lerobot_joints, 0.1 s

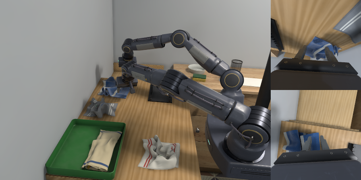R joints 13 55 -6 44 -35 66 -111, 647 -481 74, 9 -36 -93, -97 -25 0, 30. L joints -25 82 31 36 -32 50 -28, 624 -261 60, 21 -53 -82, 93 37 0, 64. Torso joints 486. Base. Camera 418 987 706, 10 -88 -46, -99 -13 2
{"right_j1.pos": 13.3, "right_j2.pos": 54.5, "right_j3.pos": -6.2, "right_j4.pos": 44.2, "right_j5.pos": -35.3, "right_j6.pos": 66.4, "right_j7.pos": -111.4, "right_grip.pos": 27, "left_j1.pos": -24.6, "left_j2.pos": 81.9, "left_j3.pos": 30.7, "left_j4.pos": 35.7, "left_j5.pos": -32.2, "left_j6.pos": 49.6, "left_j7.pos": -27.9, "left_grip.pos": 58, "t1.pos": 485.5, "forward.pos": 0.0, "left.pos": 0.0, "turn_left.pos": 0.0}

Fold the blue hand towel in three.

{"right_j1.pos": 13.2, "right_j2.pos": 54.5, "right_j3.pos": -6.2, "right_j4.pos": 44.3, "right_j5.pos": -35.3, "right_j6.pos": 66.4, "right_j7.pos": -111.4, "right_grip.pos": 27, "left_j1.pos": -25.3, "left_j2.pos": 84.2, "left_j3.pos": 31.4, "left_j4.pos": 32.5, "left_j5.pos": -31.7, "left_j6.pos": 49.7, "left_j7.pos": -29.4, "left_grip.pos": 56, "t1.pos": 485.6, "forward.pos": 0.0, "left.pos": -0.2, "turn_left.pos": 0.0}
